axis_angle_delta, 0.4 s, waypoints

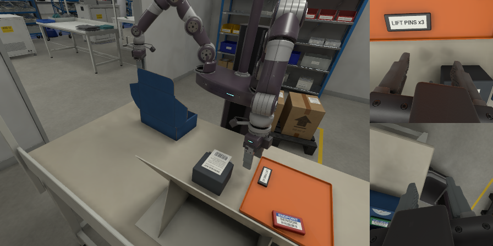R 316 -494 201, 0 0 -100, -77 -64 0, 48. L 402 359 110, -2 9 -100, 100 3 -1, 71. Base. Camera 935 525 592, -59 -58 -56, -72 69 4

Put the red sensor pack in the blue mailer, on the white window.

right position: 0.0 0.0 0.0
left position: 3.6 14.3 -2.8; rotation: 0.15 -0.01 0.99 18.7
base: 0.0 0.0 0.0
